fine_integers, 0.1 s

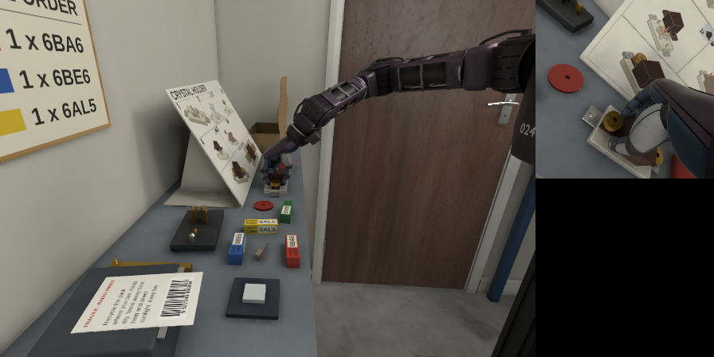R 545 -229 31, 0 0 -100, 100 -1 0, 18, tips 11 18 104, 13 61 105, 5 36 62, -9 34 55, -18 33 50. Base. Camera 511 456 310, 7 -93 -37, -100 -8 0
54459,-22851,3129,22281,22061,-8,1841,1141,1776,10441,1300,6106,10493,534,3648,6229,-851,3384,5536,-1793,3298,5002,0,0,0

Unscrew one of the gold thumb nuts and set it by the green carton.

54391,-22853,3138,22285,22080,1,1933,1199,1719,10440,1291,6082,10501,528,3675,6296,-860,3421,5528,-1717,3291,4964,-11,13,-3
